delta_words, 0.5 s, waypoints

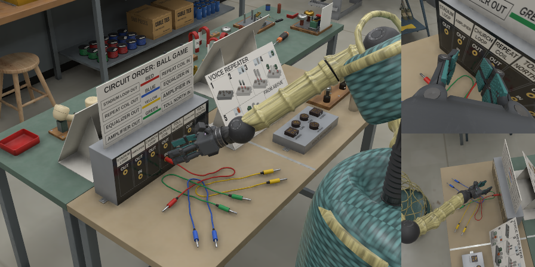R -80 993 1410, -88 45 14, 15 -1 99, 50. Camera 1139, 0 55 84, 100 0 0

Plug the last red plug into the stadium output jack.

R left 2 down 7 near 42 tipaway 1 ccw 35 tipright 4
